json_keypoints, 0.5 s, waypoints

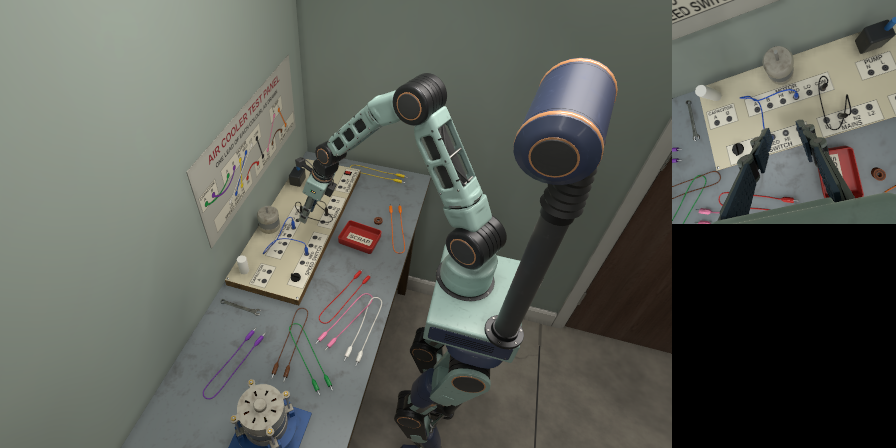R 546 -173 183, 33 -2 -95, -5 -100 0, 44. Base. Camera 89 813 1245, 24 -65 -72, -95 -32 -2
{"arm": {"points": [507.2, -171.1, 296.4, 548.0, -141.5, 182.8, 544.5, -205.4, 183.0]}, "base": [0.0, 0.0, 0.000]}

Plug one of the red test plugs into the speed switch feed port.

{"arm": {"points": [493.1, -145.3, 330.8, 479.3, -116.1, 210.9, 506.7, -173.9, 210.8]}, "base": [0.0, 0.1, 0.000]}
